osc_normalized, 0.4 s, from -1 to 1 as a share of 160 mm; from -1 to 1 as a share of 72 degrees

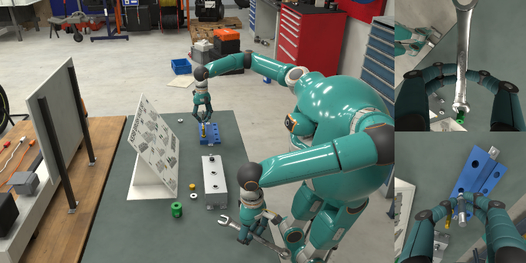R 438 -404 89, 1 1 -100, -94 -34 -1, 10, tips 0 -14 145, 12 13 146, -12 14 147. L 461 375 103, -11 -9 -99, 79 59 -14, 12, tips 0 17 130, 12 -13 131, -12 -12 131. Base. Camera 732 1007 830, -16 -86 -49, -98 20 -4

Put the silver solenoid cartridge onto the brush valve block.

[-0.126, 0.363, 0.110, -0.001, 0.003, 0.255, 1.00, 0.000, 0.000, 0.000, 0.000, 0.000, 0.000, 0.000, 0.000, 0.000, 0.000, 0.000, 0.000, 0.000, 0.000, 0.000, 1.00, 0.000, 0.000, 0.000, 0.000, 0.000, 0.000, 0.000, 0.000, 0.000, 0.000, 0.000, 0.000]
